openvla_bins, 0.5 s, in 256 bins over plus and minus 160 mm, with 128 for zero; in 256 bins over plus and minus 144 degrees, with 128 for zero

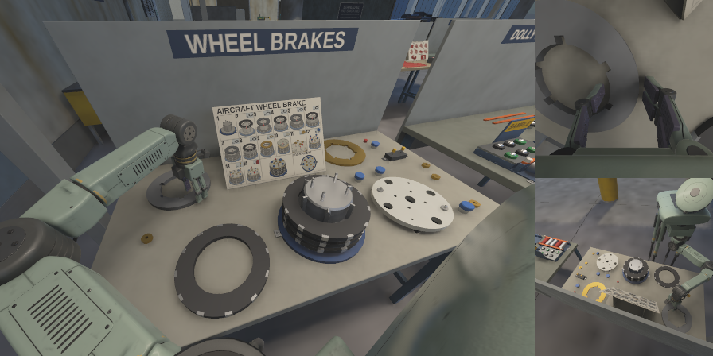R -261 47 685, -10 72 69, 82 45 -36, 62. Base. Head -34 40. Camera 507, 0 -77 -64

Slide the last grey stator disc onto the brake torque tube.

128 132 131 128 128 128 75 128 128 128 128 128
